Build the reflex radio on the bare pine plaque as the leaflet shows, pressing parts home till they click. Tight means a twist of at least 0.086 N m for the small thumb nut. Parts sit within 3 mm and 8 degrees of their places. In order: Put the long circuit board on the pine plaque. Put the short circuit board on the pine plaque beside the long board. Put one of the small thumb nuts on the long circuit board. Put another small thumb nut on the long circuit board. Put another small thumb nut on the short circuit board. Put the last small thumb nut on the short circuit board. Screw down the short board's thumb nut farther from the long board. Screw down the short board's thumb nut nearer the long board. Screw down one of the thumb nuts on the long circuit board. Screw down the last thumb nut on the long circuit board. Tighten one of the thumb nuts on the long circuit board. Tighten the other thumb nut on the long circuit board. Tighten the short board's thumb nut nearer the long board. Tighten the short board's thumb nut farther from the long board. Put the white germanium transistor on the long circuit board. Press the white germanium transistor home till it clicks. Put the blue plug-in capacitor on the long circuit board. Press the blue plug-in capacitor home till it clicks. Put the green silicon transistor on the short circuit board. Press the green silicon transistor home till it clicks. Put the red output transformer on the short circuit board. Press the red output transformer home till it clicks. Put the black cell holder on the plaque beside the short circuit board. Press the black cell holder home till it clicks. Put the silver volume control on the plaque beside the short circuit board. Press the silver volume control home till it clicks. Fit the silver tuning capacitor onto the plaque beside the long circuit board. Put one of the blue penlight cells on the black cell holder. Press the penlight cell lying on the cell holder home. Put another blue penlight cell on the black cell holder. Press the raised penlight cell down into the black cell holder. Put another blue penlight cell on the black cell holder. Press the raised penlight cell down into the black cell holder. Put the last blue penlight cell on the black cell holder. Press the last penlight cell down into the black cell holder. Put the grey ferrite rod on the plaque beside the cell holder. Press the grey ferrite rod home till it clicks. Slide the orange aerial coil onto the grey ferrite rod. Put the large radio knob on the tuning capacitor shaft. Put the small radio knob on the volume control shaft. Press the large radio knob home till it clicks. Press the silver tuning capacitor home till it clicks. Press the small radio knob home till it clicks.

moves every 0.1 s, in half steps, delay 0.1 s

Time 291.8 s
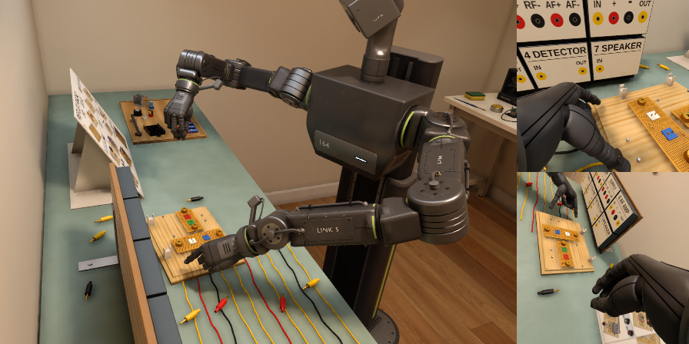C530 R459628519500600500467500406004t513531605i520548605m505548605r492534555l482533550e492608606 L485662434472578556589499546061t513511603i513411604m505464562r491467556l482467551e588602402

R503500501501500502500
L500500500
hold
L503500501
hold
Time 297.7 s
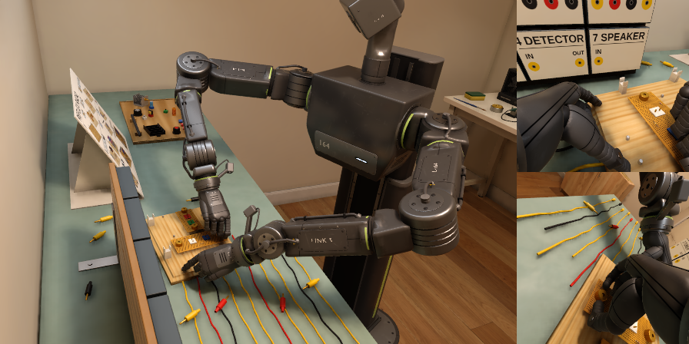C530 R490667462500600500547500412011t514522590i515556591m505536563r492534556l482533550e463592547 L484668435470577557588500547059t513511603i513415605m505464562r491467556l482467551e586609403

R500500500 Li499507501
Li499507501
Li499507501
Li499507501
Li499507501
Li499508501
Li498507501
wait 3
Li498507501
Rt500504501i500496501 Lt499498500
R503500501
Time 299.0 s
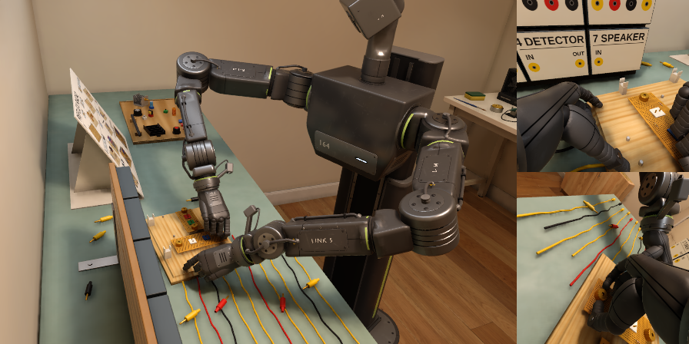C530 R490667462500600500547500412011t514522590i515556591m505536563r492534556l482533550e463592547 L483667434469576557588501547057t512510603i513418605m505464562r491467556l482467551e586609403

R503502501t500504500i500495500
Rt500503500i500499500 Lt499498501
R503502501502514499500
R501502502502536499500t500502500e500502504
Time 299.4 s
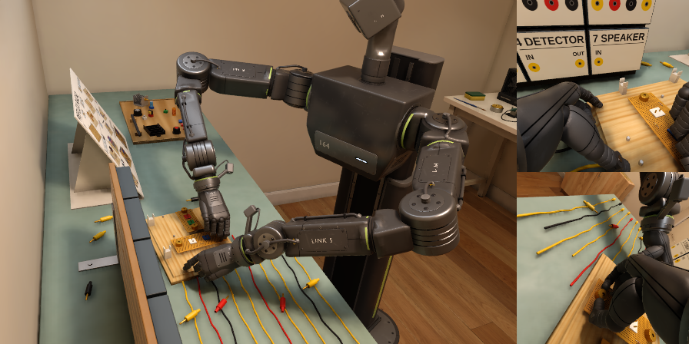C530 R490668462500600500547500412006t515526591i515553592m505536563r492534556l482533550e463592547 L483667434469576557588501547057t512511603i513418605m505464562r491467556l482467551e586609403

R501500502500556500500t501507495i502489494m500500499r500500499l500500499
R503500501500568500500t503518488i505479486m500500497r500500497l501500498
R503498501498574501500t504524482i507474479 Lt499499500
R503498501497576499500m500500497l501501498
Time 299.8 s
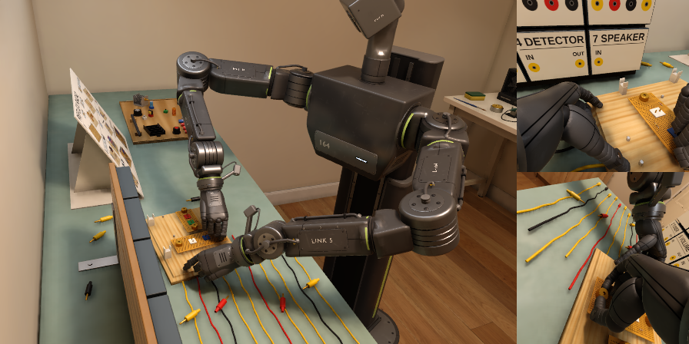C530 R490668462500600502525502403003t515528590i515552591m505536562r492534555l482533549e463592548 L483667434469576557588501547056t512510603i513419606m505464562r491467556l482467551e586609403

R503498501497578499500t504525482i507474479m500500497r500500498l501500498
R503498501498578501500r500500498
R502498499498578501500i507473478m500500497r500500498l500500498 Lt500499500
R502498499498578501500r500500498l500500498e501522462 Li498506501
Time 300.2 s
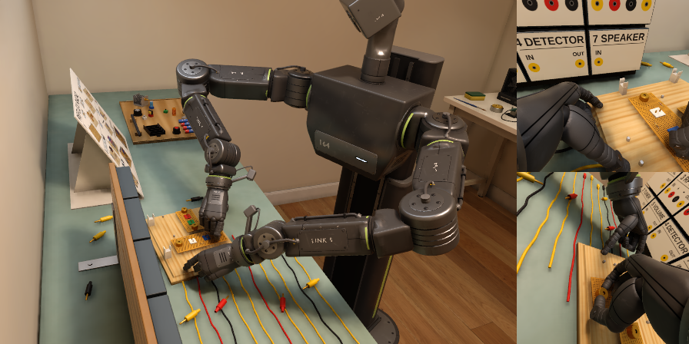C530 R490668462501600501484501401003t515529590i515553592m505536558r492534552l483533547e463598549 L483667434469577557588501547057t512510603i513419606m505464562r491467556l482467551e586609403

R502498499498578501500 Lt500498500
R502498499498578501500m500500498r500500498l500500498e504508440
R502498499498566501500e505500442 Lt500498500
Lt500497501
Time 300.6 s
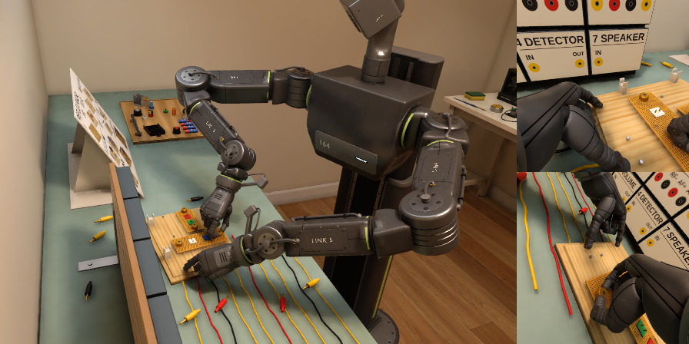C530 R490668462501600500445501416003t515529590i515553592m505536556r492533550l482533545e463602543 L484667435469577557588501547056t513509603i513418606m505464562r491467556l482467551e586609403

R502498499501522502500i507473477m500501498r500501498l500501499 Lt500497501
hold
Lt499497500
Lt499498500
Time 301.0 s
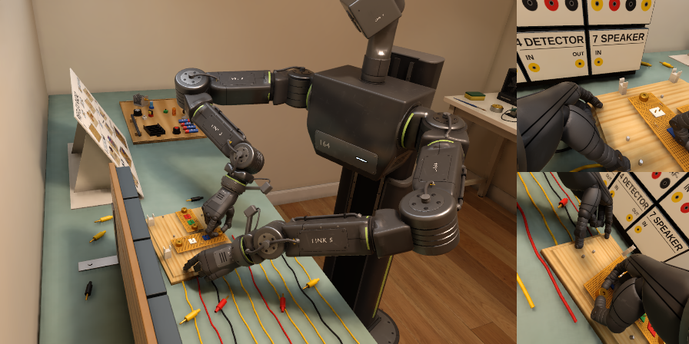C530 R490668462501600499430500428003t514529590i515553592m505537553r492534548l482534543e464601538 L484667435469576557588501547055t514508603i513418606m505464562r491467556l482467551e586609403

Rr499501499l500501499 Li498506501
hold
Rt502514492i503484490 Lt498499500
Rt500500499i500499500r501499501l500499501 Li497505501
Rt500499500i500501500l500499501
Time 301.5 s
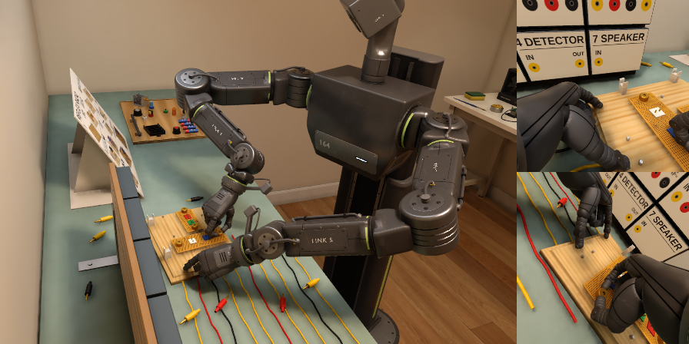C530 R490668462500600500430500429003t515529590i516552592m505537553r491535547l482535542e464601538 L484667435469576557588501547054t514507603i513419606m505464562r491467556l482467551e586609403

Rt500498500i499502500 Li498504500
Rt500498500i499503500 Li498502500
Rt500498500i499503500 Li498501499
Rt500496500i500503500 Li498500499
